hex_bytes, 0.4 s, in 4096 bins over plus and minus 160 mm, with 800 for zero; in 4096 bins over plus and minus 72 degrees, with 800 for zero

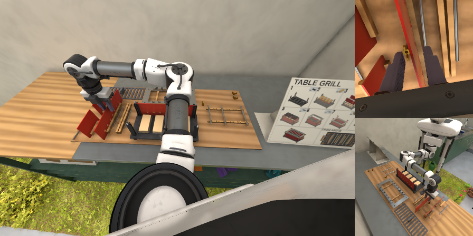R -351 449 401, 0 100 0, 100 0 -5, 28. Base. Head -16 53. Camera 535, 0 80 60, 100 0 0

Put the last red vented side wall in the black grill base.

7FF7FE814800800800FFF800800800800800
